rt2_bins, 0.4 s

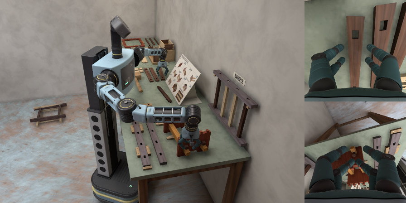R 582 -322 195, -6 21 -98, -96 -29 0, 35, tips 18 -25 131, 19 25 131, -19 8 131, -19 -8 131. L 117 758 33, 0 0 -100, -91 -41 1, 51, tips 19 34 131, 19 -34 131, -19 -34 131, -19 34 131. Base. Camera 702 -1229 1010, -28 80 -53, 95 33 0

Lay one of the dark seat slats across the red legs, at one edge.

0 128 128 128 128 128 128 177 128 128 128 128 128 128 128 128 128 128 128 128 128 128 121 128 128 128 137 128 128 128 128 128 128 128 128 128 128 128 128 128 128 128
